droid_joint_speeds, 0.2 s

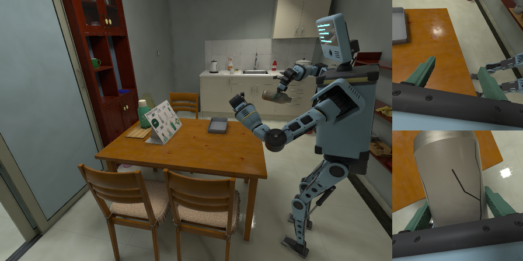R joints 114 55 -97 123 -101 74 55, 456 -212 1101, 40 11 -91, 26 -97 0, 89. L joints 53 48 -22 97 -75 89 -54, 470 247 1092, 5 -79 -61, -100 -5 -2, 80. Torso joints 504. Base. Camera -63 1370 1564, 59 -68 -44, -76 -65 -3

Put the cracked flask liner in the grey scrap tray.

[0.00, -0.02, 0.00, -0.01, 0.00, 0.00, 0.01, 0.31, 0.00, 0.00, 0.00, -0.02, 0.00, 0.00, -0.02, 0.27, 0.000, 0.051, -0.102, 0.58]
